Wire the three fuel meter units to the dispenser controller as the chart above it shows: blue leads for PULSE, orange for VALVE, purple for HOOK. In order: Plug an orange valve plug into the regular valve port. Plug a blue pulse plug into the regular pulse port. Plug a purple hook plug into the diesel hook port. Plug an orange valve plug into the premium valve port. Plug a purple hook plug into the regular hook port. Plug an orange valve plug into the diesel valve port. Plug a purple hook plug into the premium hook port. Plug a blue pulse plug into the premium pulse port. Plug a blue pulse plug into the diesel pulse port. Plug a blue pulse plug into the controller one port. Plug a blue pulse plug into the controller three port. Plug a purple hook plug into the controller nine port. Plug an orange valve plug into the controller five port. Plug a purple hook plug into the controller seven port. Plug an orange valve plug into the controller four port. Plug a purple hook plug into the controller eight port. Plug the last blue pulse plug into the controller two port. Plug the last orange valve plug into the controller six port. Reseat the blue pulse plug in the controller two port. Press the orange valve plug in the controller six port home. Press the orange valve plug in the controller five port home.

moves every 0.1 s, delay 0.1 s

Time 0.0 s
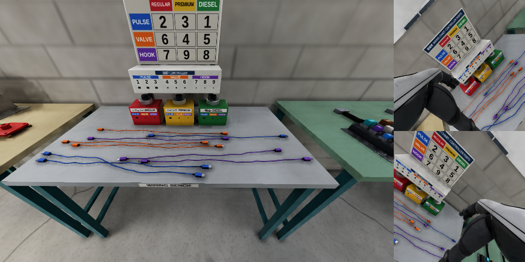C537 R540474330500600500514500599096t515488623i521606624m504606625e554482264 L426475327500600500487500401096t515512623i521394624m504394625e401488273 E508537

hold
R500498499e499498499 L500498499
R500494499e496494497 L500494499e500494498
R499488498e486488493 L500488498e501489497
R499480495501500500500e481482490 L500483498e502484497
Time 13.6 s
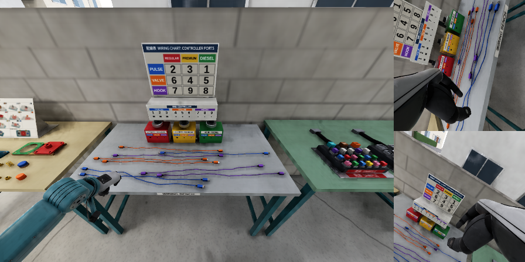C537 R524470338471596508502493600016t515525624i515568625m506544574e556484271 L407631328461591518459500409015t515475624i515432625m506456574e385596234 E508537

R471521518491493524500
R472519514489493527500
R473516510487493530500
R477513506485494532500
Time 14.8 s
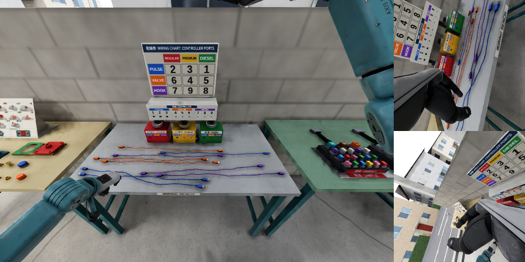C537 R511474342414468460449542575016t515525624i515568625m506544574e585534293 L407631328461591518459500409015t515475624i515432625m506456574e385596234 E508537

R556499496466489536500
R563503497465488536500
R569507499465487536500
R574512500465487536500
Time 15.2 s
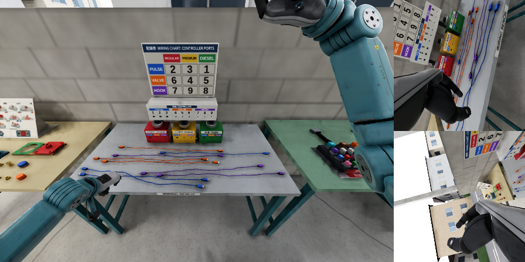C537 R537472342451415481418538543016t515525624i515568625m506544574e595557287 L407631328461591518459500409015t515475624i515432625m506456574e385596234 E508537

R575519499466486535500
R573525497467484535500
R569529494469483534500
R562532490471482533500
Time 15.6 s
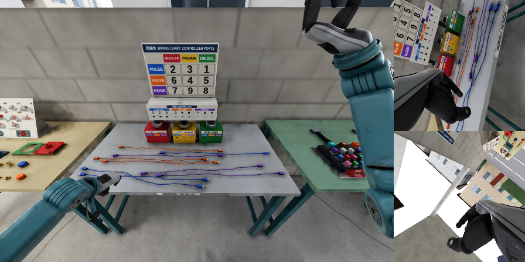C537 R571480343500403524401503512016t515525624i515568625m506544574e604577272 L407631328461591518459500409015t515475624i515432625m506456574e384596234 E508537

R554534487472482532500
R545535485473481531500
R535536483474481530500
R525536483475481529500
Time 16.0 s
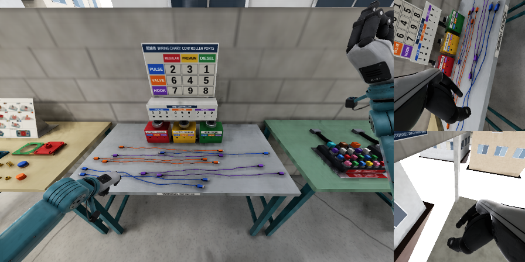C537 R595498338529434569412454493016t515525624i515568625m506544574e610588252 L407631328461591518459500409015t515475624i515432625m506456574e384596234 E508537

R516535483475481528500
R508534483476482526500
R500533483476483525500
R494534484476484524500e509498460
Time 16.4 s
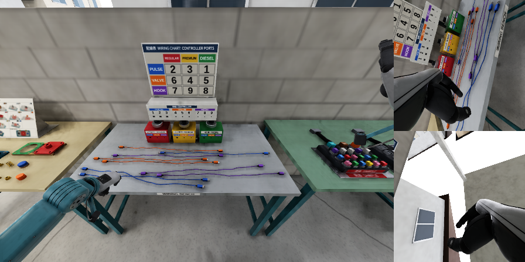C537 R600513332527470592435424494016t515525624i515568625m506544574e614592234 L407631328461591518459500409015t515475624i515432625m506456574e384596234 E508537

R492543490473488522500e509494462
R499565503468496519500
R508587513463505513500
R514598513462510508500
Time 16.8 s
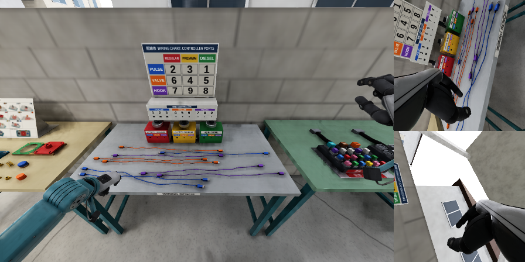C537 R598538330518518597461411524016t515525624i515568625m506544574e616590220 L407631328461591518459500409015t515475624i515432625m506456574e385596234 E508537

R515600504463511504500
R515597493464511502500
R513592485466510500500e498500486
R511584478468508498500e497501488
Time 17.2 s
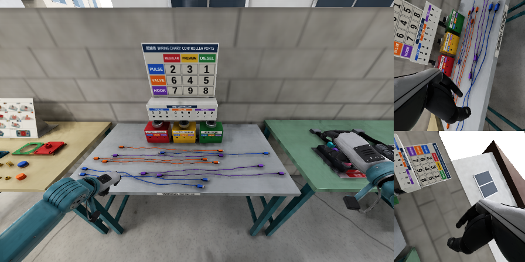C537 R605581329529565570474435571016t515525624i515568625m506544574e615591212 L407631328461591518459500409015t515475624i515432625m506456574e385596234 E508537

R509575473470507497500e497500489
R507566470473506497500e498499491
R505557469476505497500e498500492
R504547471479504498500e499500493
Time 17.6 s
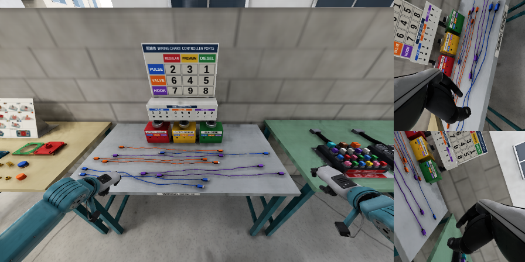C537 R608613316537586535480471594016t515525624i515568625m506544574e613591208 L407631328461590518459500409015t515475624i515432625m506456574e385596234 E508537

R503537474482503498500e499499494
R503529477486503498500e499499495
R502522481489502499500e499500496
R501515487492501499500
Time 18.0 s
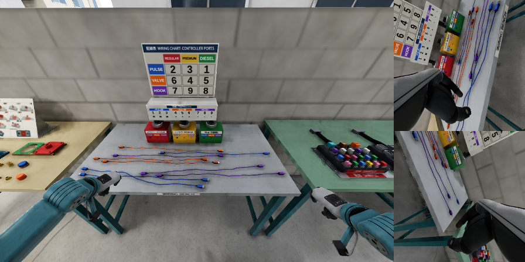C537 R610629304541590512484494599016t515525624i515568625m506544574e613591205 L407631328461590518459500409015t515475624i515432625m506456574e385596234 E508537

R500507493
hold
hold
R500500500
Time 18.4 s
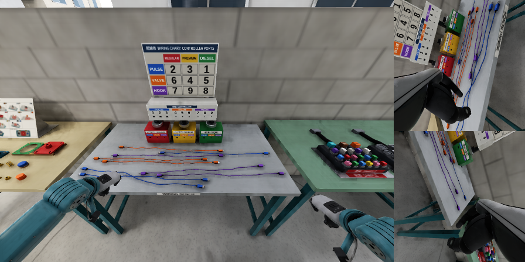C537 R610631301542591507484500599016t515525624i515568625m506544574e613591205 L407631328461591518459500409015t515475624i515432625m506456574e385596234 E508537

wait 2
B502502501
B508506502
R499500501499500500500 B517513503
B526519505
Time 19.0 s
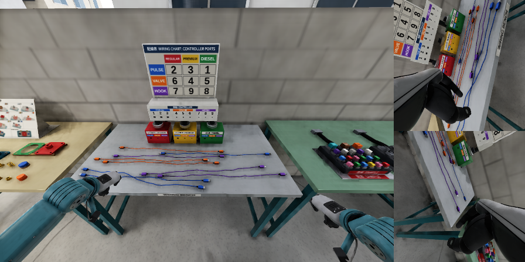C537 R610631302542591507484500599016t515525624i515568625m506544574e612591206 L407631329461590518459500409015t515475624i515432625m506456574e384596235 E508537

B533525508
B539530509
B544534510
B547537511
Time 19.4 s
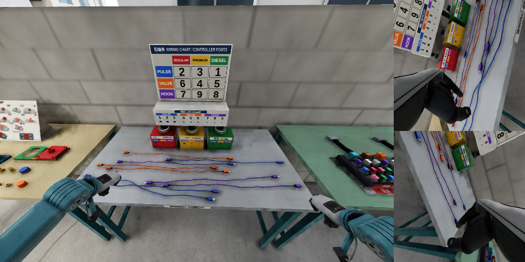C537 R610631302542591507484500599016t515525624i515568625m506544574e613591205 L407631328461590518459500409015t515475624i515432625m506456574e384596234 E508537

B550539511
B552540511
B551540512
B550538512
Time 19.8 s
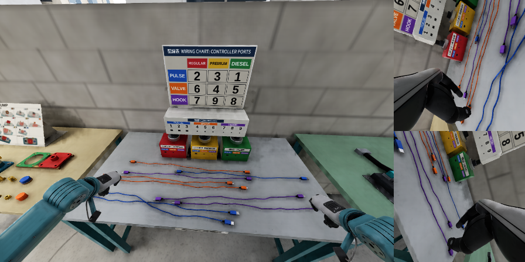C537 R610631301542591506484500599016t515525624i515568625m506544574e615591201 L407631328461591518459500409015t515475624i515432625m506456574e386596231 E508537

B547536511
B543533509
B537529508
B531524507
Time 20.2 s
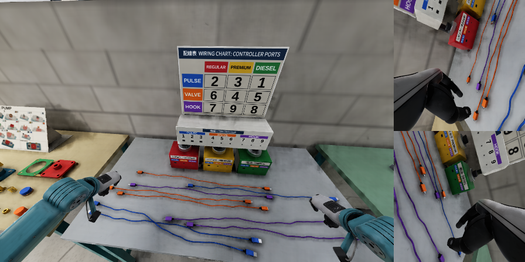C537 R610631301542591506484501599016t515525624i515568625m506544574e613591205 L407631328461591517459500409015t515475624i515432625m506456574e385596233 E508537

B524519506
B517513504
B508506502
hold
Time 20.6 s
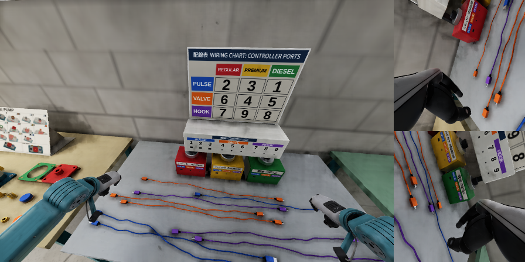C537 R610631301542591506484501599016t515525624i515568625m506544574e613591204 L407632328461591517459500409015t515475624i515432625m506456574e385596233 E508537

hold
hold
hold
hold
